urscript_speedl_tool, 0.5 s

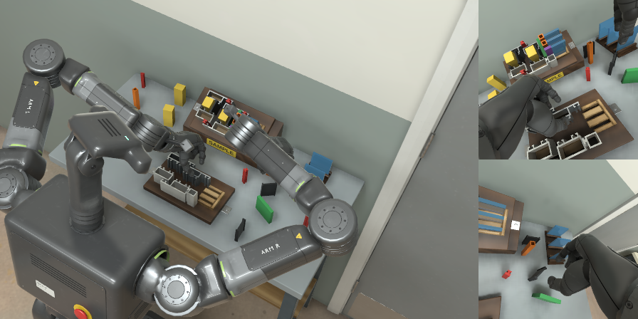R 161 1143 897, 0 100 0, 88 0 48, 18, tips 14 24 124, 15 71 126, 6 43 74, -10 40 66, -21 39 60. L -37 1190 925, 25 95 -16, -53 -1 -85, 19, tips 15 -23 124, 15 -71 126, 6 -43 74, -10 -40 64, -22 -39 59. Base. Camera 1277, 5 78 62, 100 -7 0

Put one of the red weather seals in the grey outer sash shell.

speedl(in_tool([0.121, -0.054, 0.086, 0.00, 0.00, 0.00]), a=5) # right
rq_move(206) # right
set_thumb([0.000, 0.000, 0.000]) # right
set_index([0.000, 0.000, 0.000]) # right
set_middle([0.000, 0.000, 0.000]) # right
set_ring([0.000, 0.000, 0.000]) # right
set_little([0.000, 0.000, 0.000]) # right
speedl(in_tool([-0.143, -0.054, -0.119, -0.07, -0.25, 0.35]), a=5) # left
rq_move(206) # left
set_thumb([0.000, 0.000, 0.000]) # left
set_index([0.000, 0.000, 0.000]) # left
set_middle([0.000, 0.000, 0.000]) # left
set_ring([0.000, 0.000, 0.002]) # left
set_little([0.000, 0.000, 0.000]) # left
set_base([0.000, 0.000, 0.000])
